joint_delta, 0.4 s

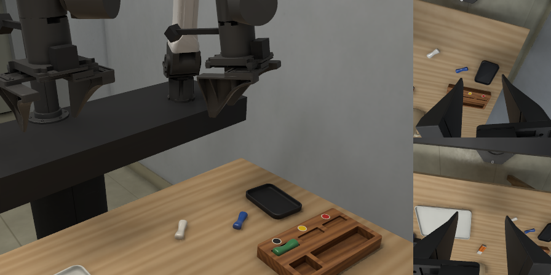R joints 36 4 99 75 91 36, 262 -125 981, 4 1 -100, 1 100 1, 75. L joints 26 14 92 69 96 41, 347 148 955, 12 6 -99, -26 96 3, 62. Camera 835 -358 1208, -66 63 -41, 69 72 1

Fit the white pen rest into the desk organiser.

R500500501500500500500 L583610462423553686500
